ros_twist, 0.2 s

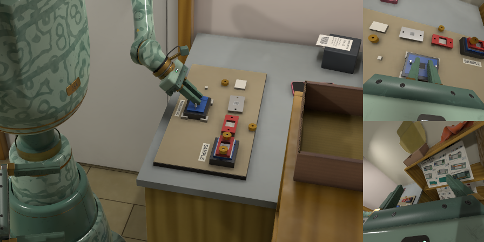R 407 -446 384, 80 60 -10, 52 -76 -37, 110. L 343 337 61, 73 14 -66, 19 -98 0, 20. Base. Camera 860 -967 1071, -31 72 -62, 92 40 1

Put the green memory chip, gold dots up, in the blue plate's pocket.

right_twist: {linear: {x: 0.000, y: 0.000, z: 0.000}, angular: {x: 0.00, y: 0.00, z: 0.00}}
right_gripper: {position: 0.110}
left_twist: {linear: {x: 0.080, y: 0.062, z: 0.040}, angular: {x: 0.00, y: 0.00, z: 0.04}}
left_gripper: {position: 0.020}
cmd_vel: {linear: {x: 0.000, y: 0.000}, angular: {z: 0.00}}
